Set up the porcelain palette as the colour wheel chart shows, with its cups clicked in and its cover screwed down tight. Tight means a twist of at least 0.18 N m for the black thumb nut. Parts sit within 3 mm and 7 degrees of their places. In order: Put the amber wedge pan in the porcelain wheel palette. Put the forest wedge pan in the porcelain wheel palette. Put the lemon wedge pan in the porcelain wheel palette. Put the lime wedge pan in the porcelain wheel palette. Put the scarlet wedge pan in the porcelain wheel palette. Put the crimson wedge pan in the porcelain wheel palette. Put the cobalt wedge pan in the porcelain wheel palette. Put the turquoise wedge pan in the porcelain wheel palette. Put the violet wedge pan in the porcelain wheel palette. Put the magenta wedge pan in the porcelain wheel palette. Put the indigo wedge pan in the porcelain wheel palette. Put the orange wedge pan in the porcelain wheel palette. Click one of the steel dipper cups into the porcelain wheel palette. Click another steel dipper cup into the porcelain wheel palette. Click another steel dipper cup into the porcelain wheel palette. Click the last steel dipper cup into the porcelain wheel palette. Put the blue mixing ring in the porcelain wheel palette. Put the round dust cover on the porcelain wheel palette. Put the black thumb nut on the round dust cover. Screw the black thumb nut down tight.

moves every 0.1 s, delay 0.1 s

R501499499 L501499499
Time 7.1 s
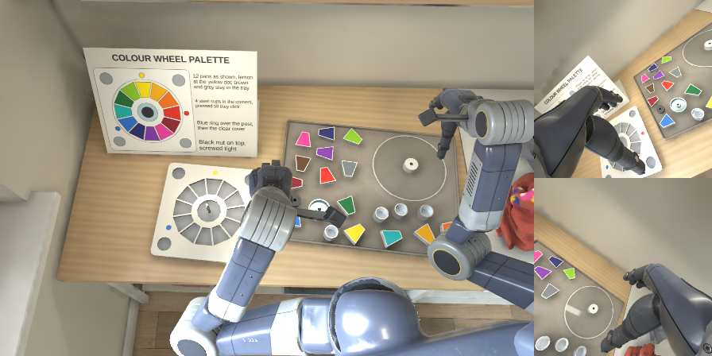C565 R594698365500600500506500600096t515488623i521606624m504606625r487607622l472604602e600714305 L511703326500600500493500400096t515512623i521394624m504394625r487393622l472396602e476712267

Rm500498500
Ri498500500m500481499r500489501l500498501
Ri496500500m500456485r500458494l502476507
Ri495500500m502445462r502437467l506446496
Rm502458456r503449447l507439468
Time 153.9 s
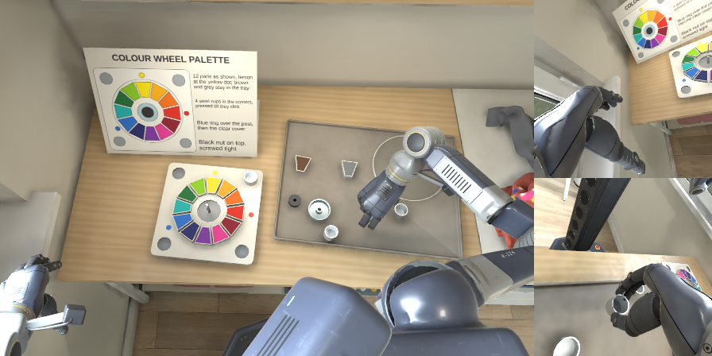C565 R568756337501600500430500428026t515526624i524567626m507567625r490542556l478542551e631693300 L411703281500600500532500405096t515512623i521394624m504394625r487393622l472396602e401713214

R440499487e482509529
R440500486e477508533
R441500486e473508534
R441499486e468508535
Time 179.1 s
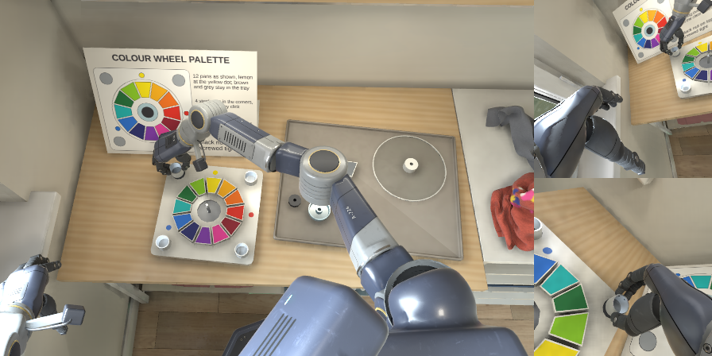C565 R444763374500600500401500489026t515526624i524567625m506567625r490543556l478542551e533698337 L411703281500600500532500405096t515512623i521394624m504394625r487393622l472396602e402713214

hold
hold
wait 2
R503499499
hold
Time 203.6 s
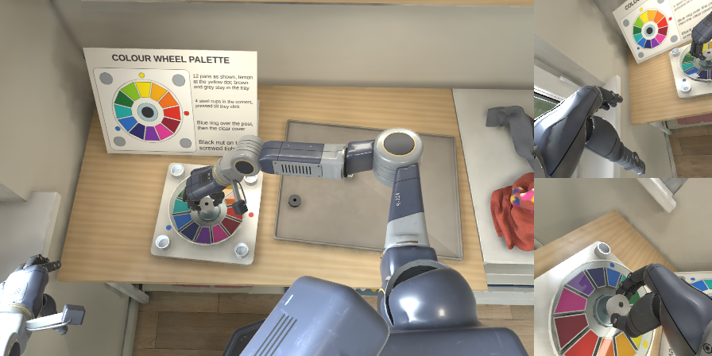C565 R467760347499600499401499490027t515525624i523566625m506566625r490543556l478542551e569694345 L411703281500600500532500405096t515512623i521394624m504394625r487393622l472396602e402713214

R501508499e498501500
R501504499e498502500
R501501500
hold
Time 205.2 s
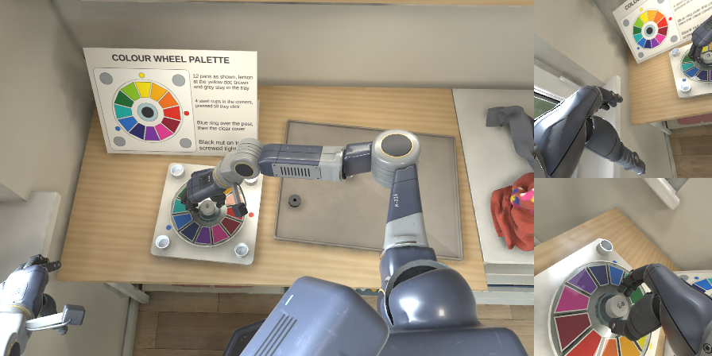C565 R467761347499600499401499490045t515516624i523576625m507576625r490541559l479539554e569694345 L411703281500600500532500405096t515512623i521394624m504394625r487393622l472396602e401713214

R502474499r500500503l500500503e503485502
R507481500500498500500r500500502l501500502e506490501
R514491501500495500500t500502500r500499504l501500502e512499499
R525498502500492500500t501506500i500498500m500498500r500499502e519506497
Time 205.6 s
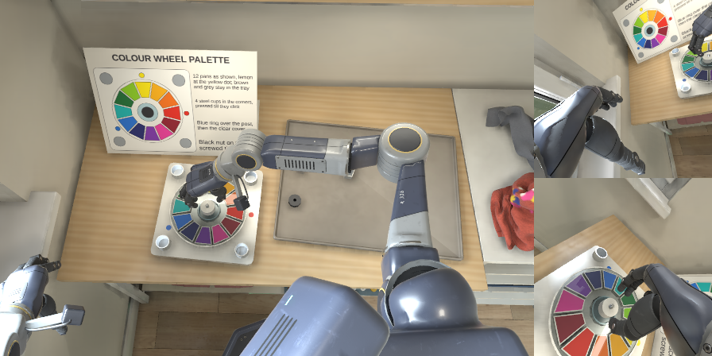C565 R470752347499600499401499486045t515517624i523577625m507577625r490541564l479539558e572690345 L411703281500600500533500405096t515512623i521394624m504394625r487393622l472396602e402713214

R535499504500488500500t500501500i501500500m499500500r500500502l500500501e525507495
R546500505500484500500i500499500m500499500
R553500506500482499500t500498500
R558501507500480499500e532508488
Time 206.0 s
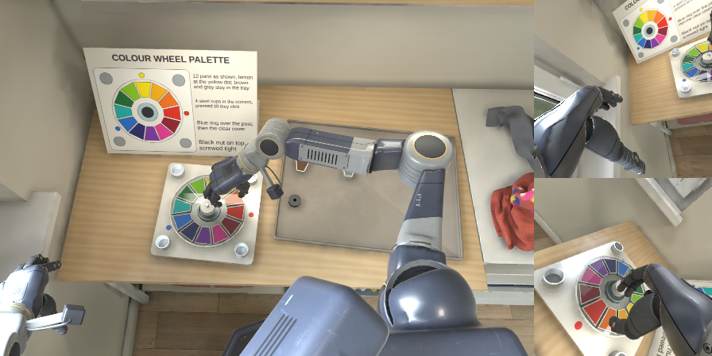C565 R488752350499600499406499465043t515518624i524576625m506576625r490540566l479539559e586694342 L411703281500600500532500405096t515512623i521394624m504394625r487393622l472396602e401713214

R559503507500479500500e531505487
R557513507500480500500e527508486
R553522506500481499500e519510488
R545525504500484499500
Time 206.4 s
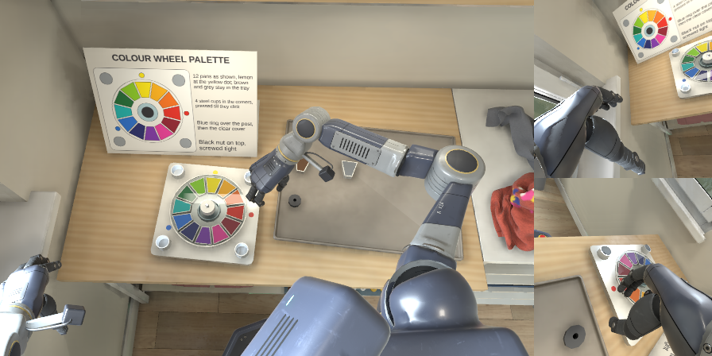C565 R512757353499600500421499439043t515518624i523576625m506576625r490541566l479539559e598697336 L411703281500600500533500405096t515512623i521394624m504394625r487393622l472396602e402713214

R535523503500488499500
R524517502500492499500
R514510501500495499500
R507504501
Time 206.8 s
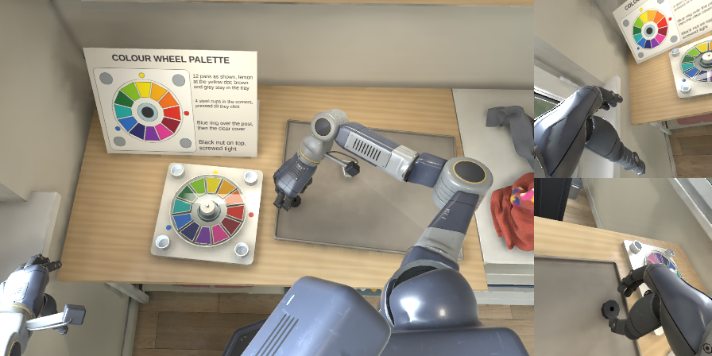C565 R523765354499600500430499429043t515518624i523576625m506576625r490541566l479539559e601701333 L411703281500600500532500405096t515512623i521394624m504394625r487393622l472396602e402713214

hold
hold
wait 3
R499500499
hold
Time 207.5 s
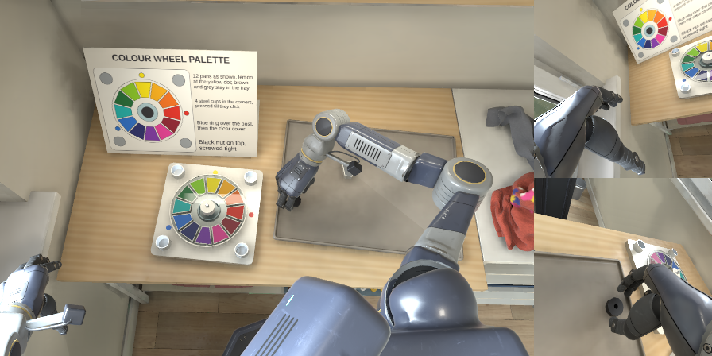C565 R524765354500600500430500429043t515518624i523576625m506576625r490541566l479539559e601701333 L411703281500600500532500405096t515512623i521394624m504394625r487393622l472396602e402713214

hold
hold
R501501500
R501504500
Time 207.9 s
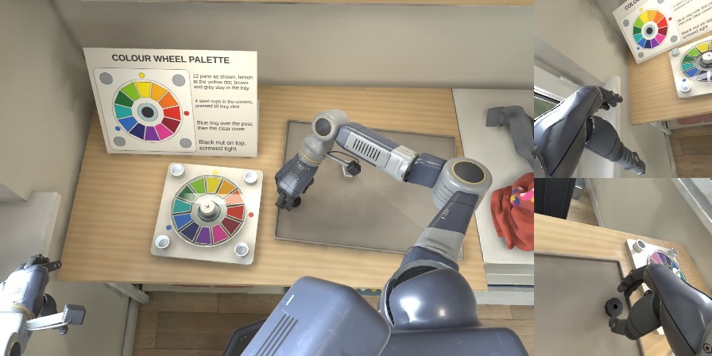C565 R523765354500600500430500429043t515518624i523576625m506576625r490541566l479539559e601701333 L411703281500600500532500405096t515512623i521394624m504394625r487393622l472396602e402713214

R501507500501499500500
R500509500t500504500i500496500m500496500
R500508499t500507500i500492500m500493500
R501506499i500498500m500498500r500500499e498500501
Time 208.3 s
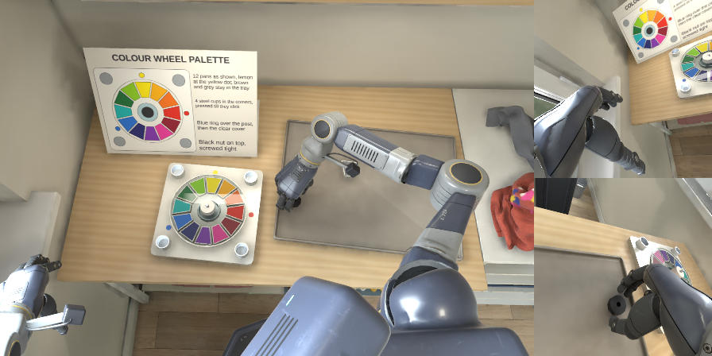C565 R523769354500600500431500428039t515520624i523574625m506574625r490541566l479539559e600702333 L411703281500600500532500405096t515512623i521394624m504394625r487393622l472396602e402713214

Rt500502500i500498500m500498500r500499500
Rt500504500i500495500m500495500
Ri500495500m500495500
Rt500504500i500495500m500495500
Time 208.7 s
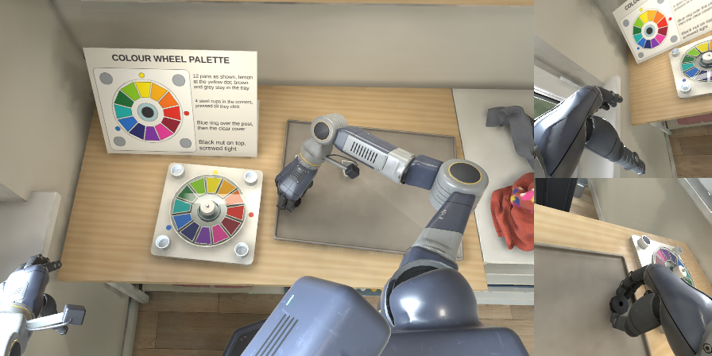C565 R523770354500600500431500428028t515525625i524568626m507568625r490540566l479539559e600702333 L411703281500600500532500405096t515512623i521394624m504394625r487393622l472396602e402713214

Rt500505499i500498499m500499499r500501500
Rt501513497i499495499m500495498r500501498l500501498
Rt502521494i499492498m499492497r500500497l501500497
Ri499491498m499491497r500500497l501501497
Rt502520494i499488497m499490497r500500497l501501498
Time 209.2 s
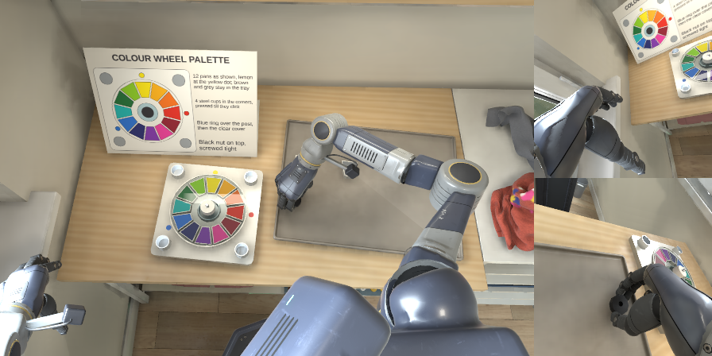C565 R524770354500600501431500428026t515527624i524568626m506568625r490540564l479539557e600702333 L411703281500600500532500405096t515512623i521394624m504394625r487393622l472396602e402713214

Rr500500497l501500498
Rr500500497l500500498
Rr500500497l500500498
R500495499
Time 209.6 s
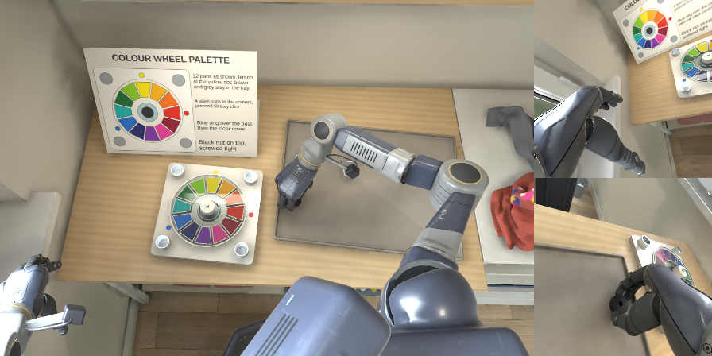C565 R524770354500600500431500428025t515527624i524567626m506567625r490540560l479540555e600702333 L411703281500600500532500405096t515512623i521394624m504394625r487393622l472396602e402713214

R500488499r500501497l500501498
R497477499
R490467498e497485507
R481465497r499501499l500501498e491481511
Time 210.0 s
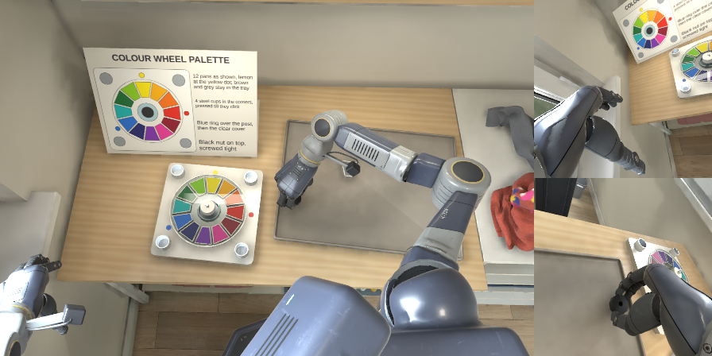C565 R522763354500600501430500428025t515527624i524567626m506567625r490541557l479541552e600698334 L411703281500600500532500405096t515512623i521394624m504394625r487393622l472396602e402713214

R471470495499500500500
R461480494
R452491493t501520494r500501499e462496517
R446498493500500500500e454497517
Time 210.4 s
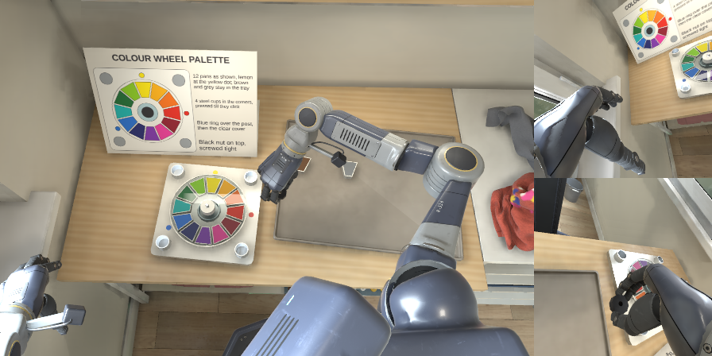C565 R508752352500600500430500428025t515527624i524567626m506567625r490542557l478542551e589694341 L411703281500600500533500405096t515512623i521394624m504394625r487393622l472396602e402713214

R444500492e451499514
R444501492500500500500e451501509
R447503492e451502505
R454505493e457503501
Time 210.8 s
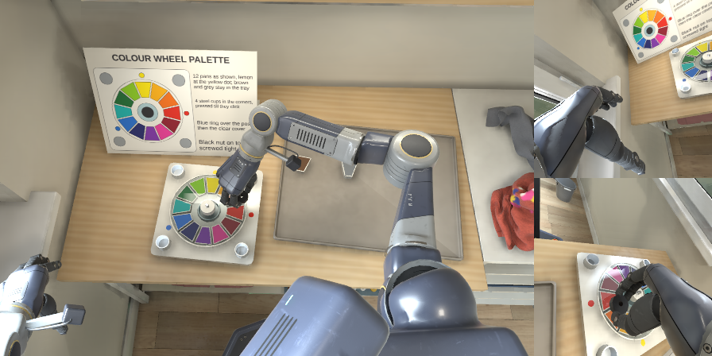C565 R486752350501600499431500428025t515527624i524567626m506567625r490542556l478542551e573694345 L411703281500600500532500405096t515512623i521394624m504394625r487393622l472396602e401713214

R464506495e464502499
R475504496
R485502497
R493501498
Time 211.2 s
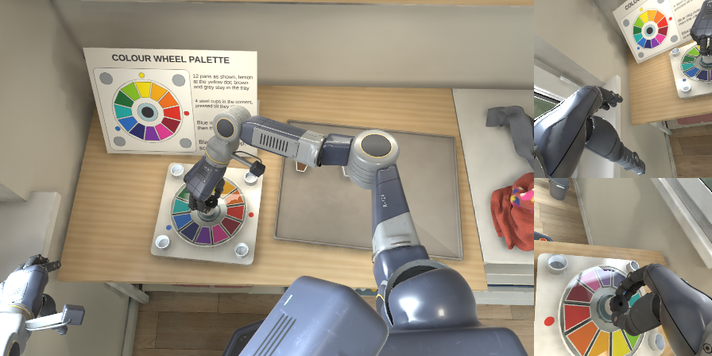C565 R469754347501600499431500428025t515527624i524567626m506567625r490542556l478542551e556694345 L411703281500600500532500405096t515512623i521394624m504394625r487393622l472396602e402713214

R498500499
hold
hold
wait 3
R502499499
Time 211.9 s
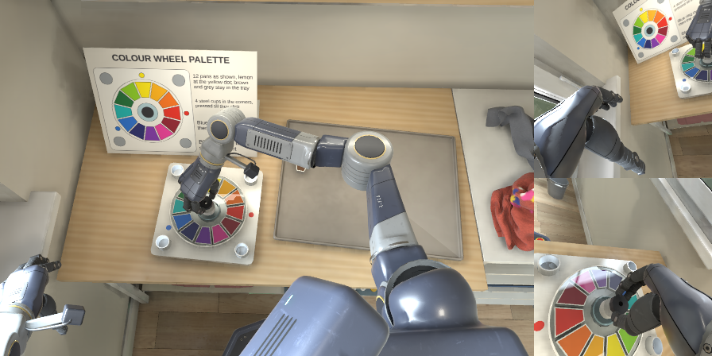C565 R467755347501600499431500428025t515527624i524567626m506567625r490542556l478542551e554695344 L411703281500600500532500405096t515512623i521394624m504394625r487393622l472396602e402713214

hold
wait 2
R501500500
R502501500
R502502500
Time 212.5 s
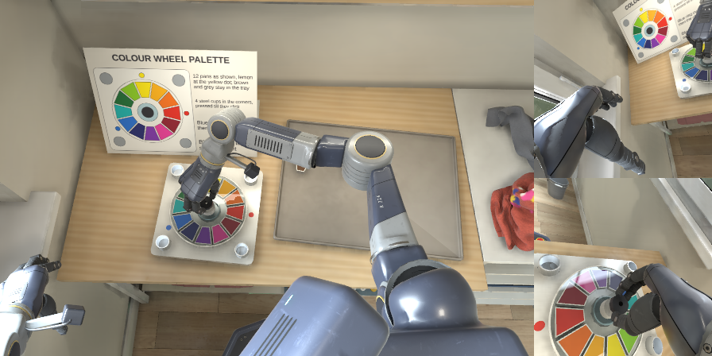C565 R467755347501600499431500428025t515527624i524567626m506567625r490542556l478542551e555695344 L411703281500600500532500405096t515512623i521394624m504394625r487393622l472396602e402713214

R501503500
R501504499
R501505499
R501504500t503519494i498488496m501491496r500501500
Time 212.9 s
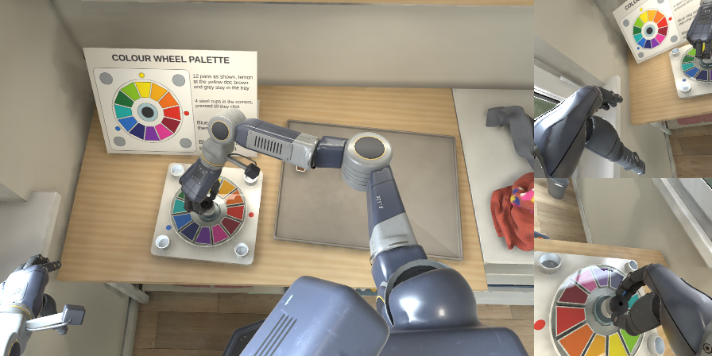C565 R467756347501600499431500428025t515527624i524567626m506567625r490542556l478542551e554696344 L411703281500600500532500405096t515512623i521394624m504394625r487393622l472396602e402713214

R501503500
hold
hold
R502500500500508500500
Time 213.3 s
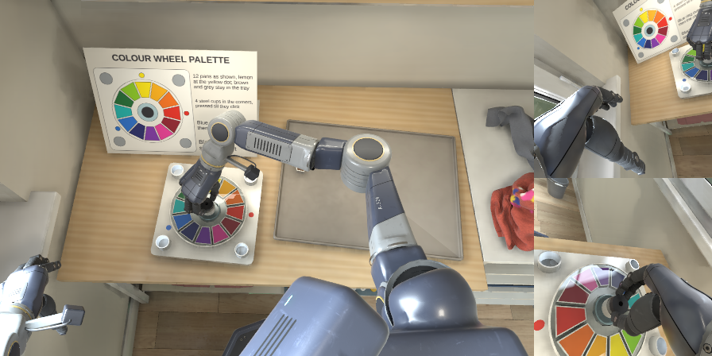C565 R467758347501600499431500428025t515527624i524567625m507567625r490543556l478542551e554697344 L411703281500600500533500405096t515512623i521394624m504394625r487393622l472396602e402713214

R502500499500517500500e517499502
R503501500500531500500
R502500500500542500500e531482505
R502500499500540500500e522465506
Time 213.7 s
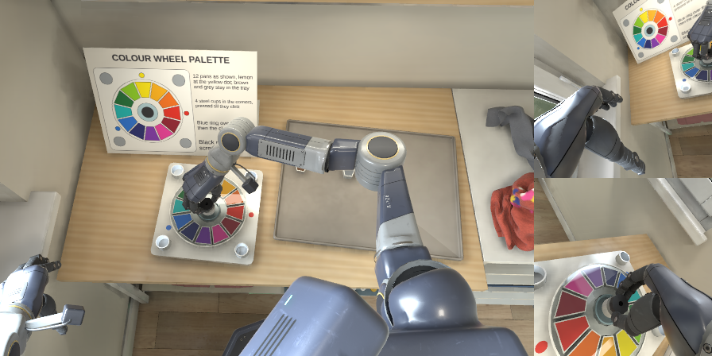C565 R467758347501600499410500456025t515527624i524567625m507567625r490543556l478542551e561696345 L411703281500600500532500405096t515512623i521394624m504394625r487393622l472396602e402713214

R502500499500533500500e507453505
R502501499500529500500e493446502
R502501499500527500500e484446499
R502500499500523500500
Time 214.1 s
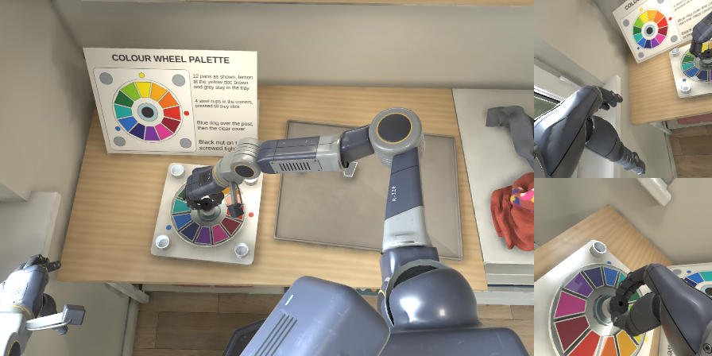C565 R467758347500600499400500508025t515527624i524567625m507567624r490543556l478542551e563672346 L411703281500600500533500405096t515512623i521394624m504394625r487393622l472396602e402713214

R502500499500520500500
R502500499500519500500e480474493
R502501499500519500500
R502501499500520500500
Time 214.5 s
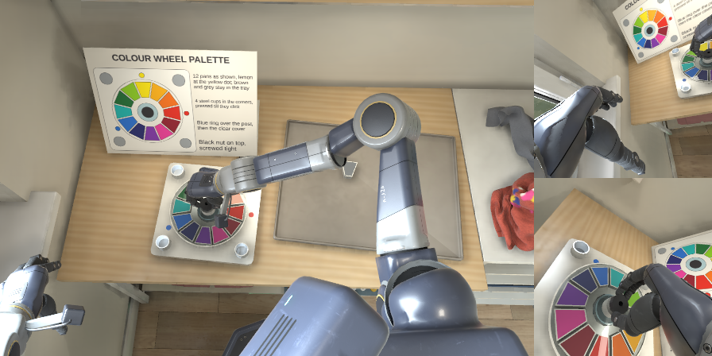C565 R467758347500600499405500533025t515527624i524567625m507567624r490543556l478542551e556661344 L411703281500600500532500405096t515512623i521394624m504394625r487393622l472396602e402713214

R502501499500527500500e497515503
R502501499500538500500e488518502
R501500499500545500500
R501500499500550500500e466515496
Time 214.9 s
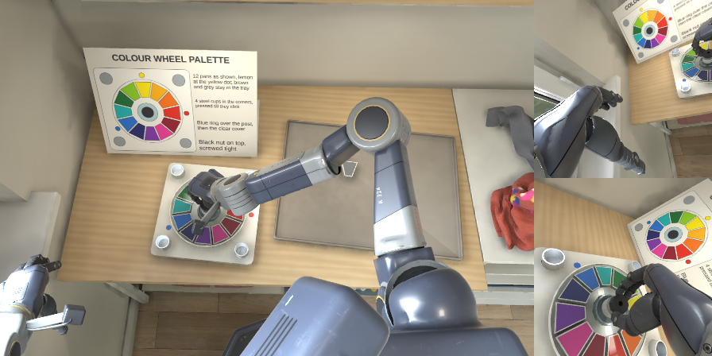C565 R467758347499600499437500577025t515527624i524567625m507567624r490543556l478542551e551667345 L411703281500600500532500405096t515512623i521394624m504394625r487393622l472396602e401713214

R501501499500552500500t504520495m499491498
R501500499501552499500e455516488
R501500499500552499500
R500501499500552499500e459519483
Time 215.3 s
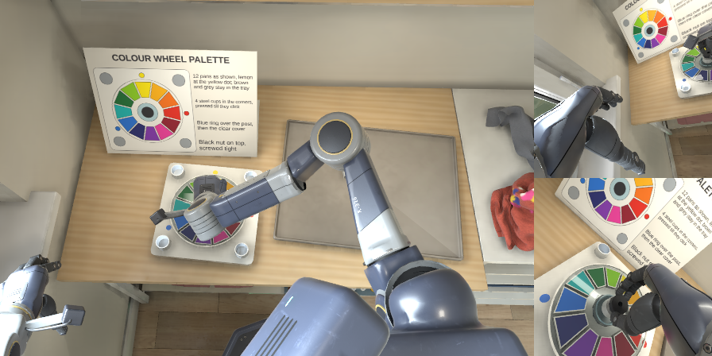C565 R467758347498600500498499600025t516526624i524566625m506566625r490543556l478542551e538672342 L411703281500600500533500405096t515512623i521394624m504394625r487393622l472396602e401713214

R501501500500552499500
R501501500500553500500e465521480
R501501500499553500500t503520494i498490497m500494497
R501501500499552500500
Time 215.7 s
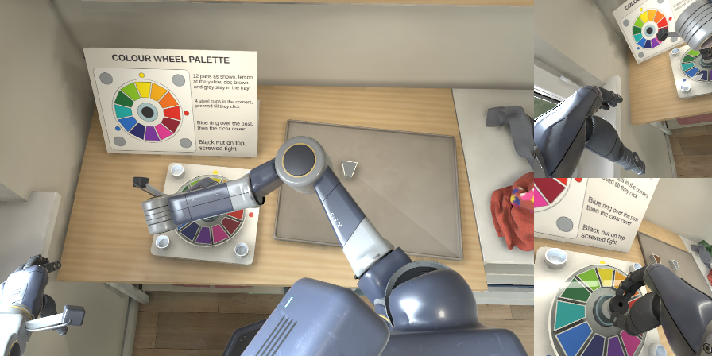C565 R467758347499600501576500565025t515526625i523566625m506566625r490543556l478542551e520682332 L411703281500600500533500405096t515512623i521394624m504394625r487393622l472396602e401713214

R501501500499547500500t504519495i498491498
R501501499500537500500t505520494i499490498m500492498
R502501499500525500500t503511498i499494499m500495499e484506486
R502501499499513500500t500501500i500499500m500499500
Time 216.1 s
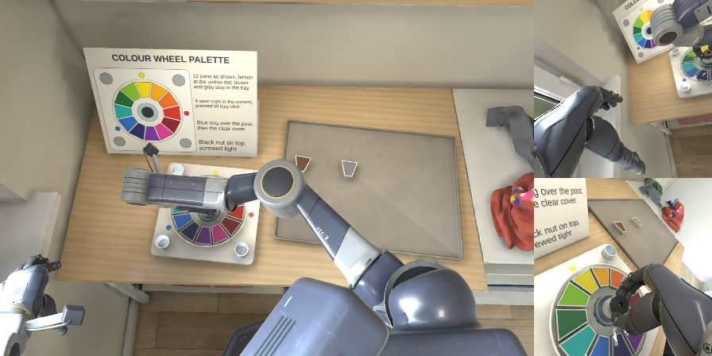C565 R467758347500600502598500518025t514527624i523567625m506567625r490543556l478542551e513688326 L411703281500600500532500405096t515512623i521394624m504394625r487393622l472396602e401713214

R502501500499502500500t499498500i500501500m500501500
R502501500498491500500t500498500i500502500m500503500
R501500499498477500500t501497500i500504500m500504500
R501499499499460500500t501496500i500505500m500505500r500499502l500499501
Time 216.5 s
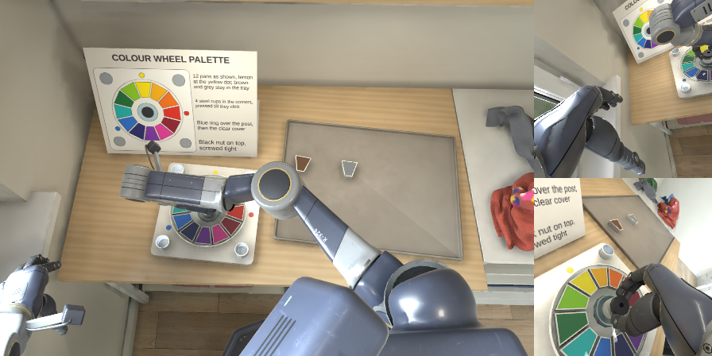C565 R467758347500600501596500528031t514523625i523569626m506570625r490543556l478542551e513687327 L411703281500600500532500405096t515512623i521394624m504394625r487393622l472396602e402713214

R502499498499450500500m500504500r500497503l500498504e523482521
R502499498499447500500t501498500m500502500r500497504l501498506
R502499498499446500500r500499506l500500504e531479520
R502500498500446500500r500500505l500500502
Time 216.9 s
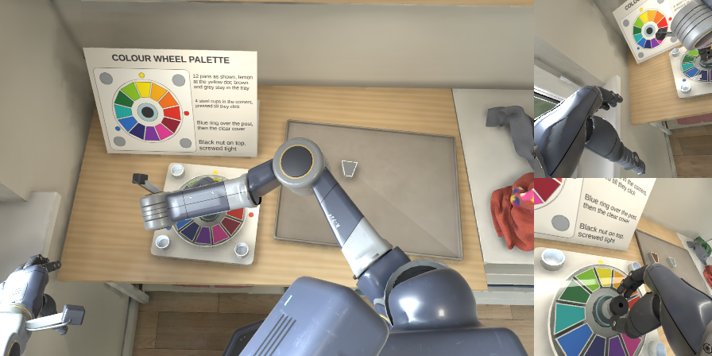C565 R467758347500600500548500588038t515520625i523573626m506573625r490540561l478540556e525678336 L411703281500600500532500405096t515512623i521394624m504394625r487393622l472396602e402713214

R502500499500446500500t500501500r500499503l500500502e536478517
R501499499500446500500r500500502
R501499499500446500500i501500500r500500502e543483514
R502499499499446501500l500500502e544485511
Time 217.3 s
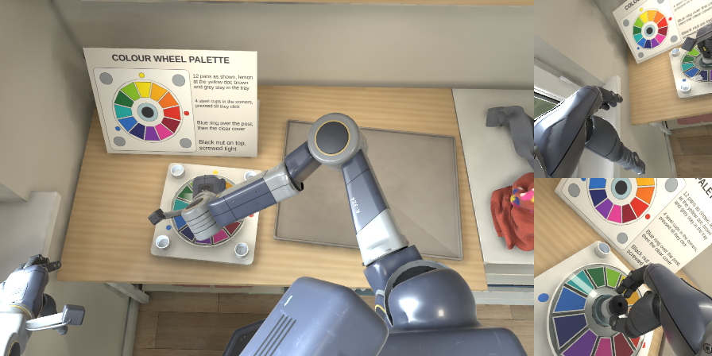C565 R467758347501600500469500595037t515521625i523573626m506573625r490540565l478540558e542670343 L411703281500600500532500405096t515512623i521394624m504394625r487393622l472396602e401713214

R502499499499449501500
R502499499499454501500e530488503
R501499500499459500500l501499501
R500499500500467501500e504479496
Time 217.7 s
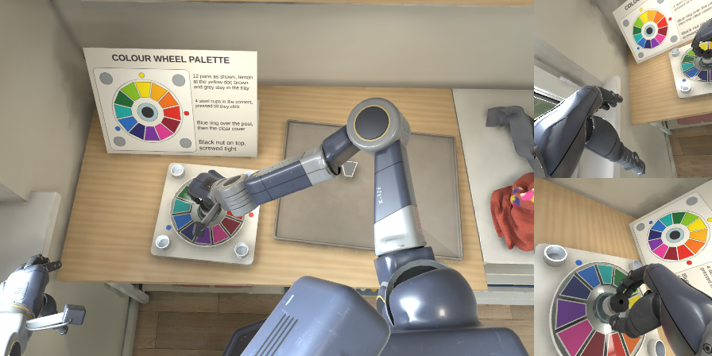C565 R468758346502600500414502551037t515521625i524573626m506573625r490540566l478540559e555664345 L411703281500600500532500405096t515512623i521394624m504394625r487393622l472396602e402713214

R499498501500476502500
R500498501500481501500
R500499501500483500500e511512504
R500499501500482500500
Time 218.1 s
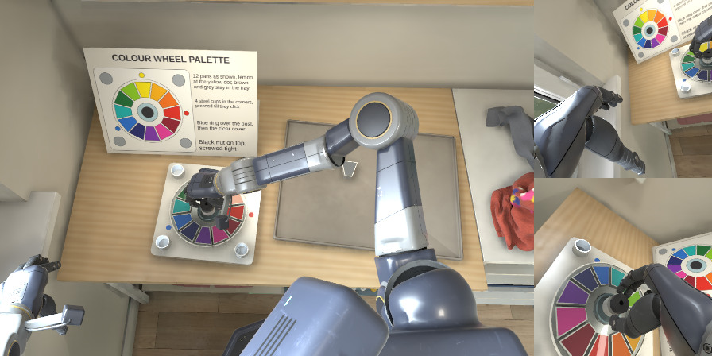C565 R468758347501600500403501525037t515521625i524573626m506573625r490540566l479539560e554658343 L411703281500600500533500405096t515512623i521394624m504394625r487393622l472396602e402713214

R502500500500481500500e528546510
R502499500500478501500e526557507
R501499499500472500500e517561501
R501500499500468500500e506560496
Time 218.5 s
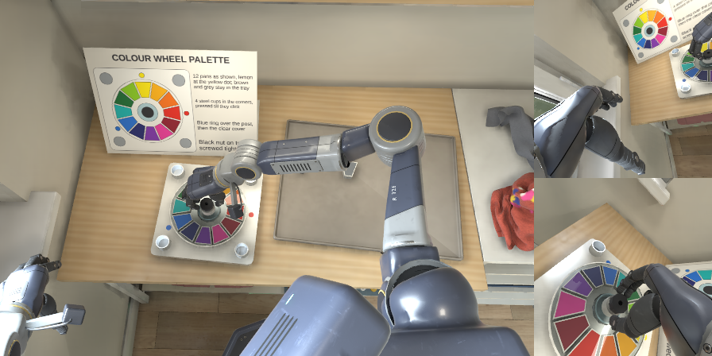C565 R467758347501600500401501488037t515521625i524573626m506573625r490540566l479539560e566683346 L411703281500600500532500405096t515512623i521394624m504394625r487393622l472396602e402713214

R500499500500464501500e491551493
R501500500500457500500
R502500499500454500500t500506500i500494500m500495500
R501499499500460500500
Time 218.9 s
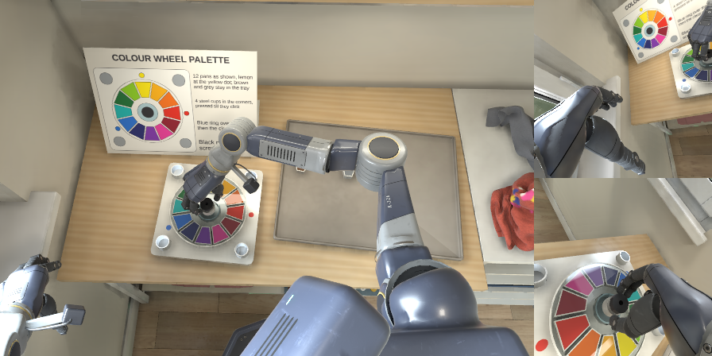C565 R467758347500600500420500440037t515521625i524573626m506573625r490540566l479539560e562697344 L411703281500600500532500405096t515512623i521394624m504394625r487393622l472396602e402713214

R500499499501471500500i500494500m500495500
R501499499501484500500i499498500m500499500
R502500499500496500500t500508498i499495499m500497499r500500499l500500499
R502500500500507500500t501516496i499492498m500494498r500500497l500500497
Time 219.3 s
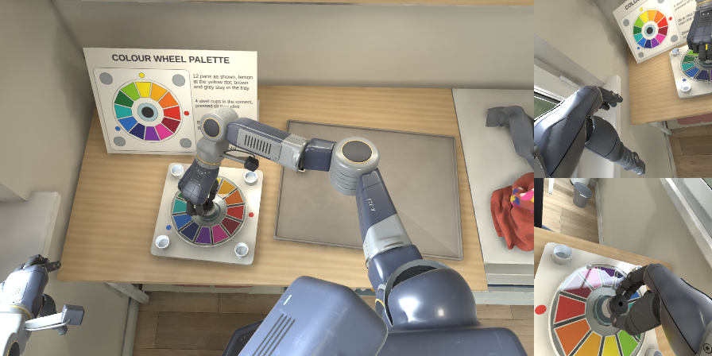C565 R467758347500600500446500416028t515525625i524568626m506569625r490540566l479539560e549697343 L411703281500600500533500405096t515512623i521394624m504394625r487393622l472396602e402713214

R502500500501520500500t502521494i499489497m500492497l501500497e522500504
R502500500501537499500t502519494r500500497
R502499500500547500500t503520494i498488497m500490497r500500497l501501497e543492505
R502499499500545501500e535482505
